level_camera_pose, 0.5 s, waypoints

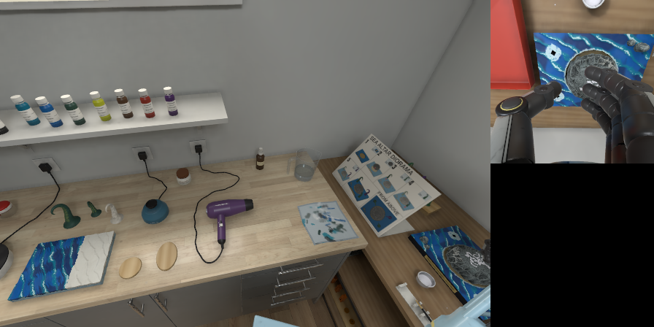R 857 720 309, -1 100 -1, -15 1 99, 33, tips 0 -29 176, 30 27 178, 0 27 178, -30 27 178. Base. Camera 896, 0 66 75, 100 0 0
R714680327499600499485501599033t500500500i500500500m500500500r500500500 B500500500

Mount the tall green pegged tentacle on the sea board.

R703680333500600499476501597033r500501500 B530499455
